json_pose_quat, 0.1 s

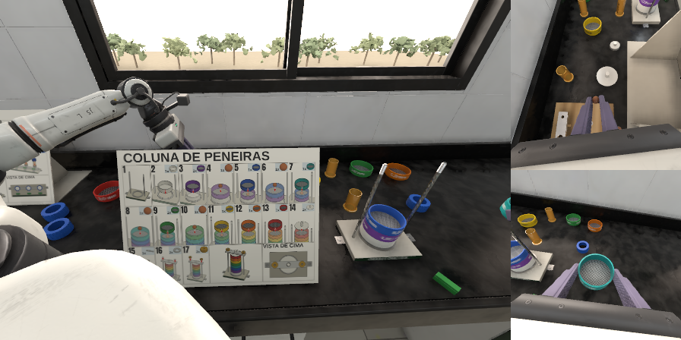R 756 -175 1046, 51 51 -69, 71 -70 0, 81. L 399 523 1021, 40 -25 -88, -53 -85 0, 17. Base. Head 43 35. Camera 135 60 1366, 60 56 -57, 68 -73 0
{"right": {"position": [0.756, -0.175, 1.046], "rotation": [0.151, -0.849, -0.355, -0.361], "gripper": 0.081}, "left": {"position": [0.399, 0.523, 1.021], "rotation": [0.065, 0.933, -0.267, 0.233], "gripper": 0.017}, "base": [0.000, 0.000, 0.000], "head": [0.750, 0.605]}

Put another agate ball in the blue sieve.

{"right": {"rotation": [0.152, -0.848, -0.356, -0.361], "gripper": 0.076}, "left": {"position": [0.431, 0.505, 1.058], "rotation": [0.060, 0.941, -0.255, 0.213], "gripper": 0.012}}
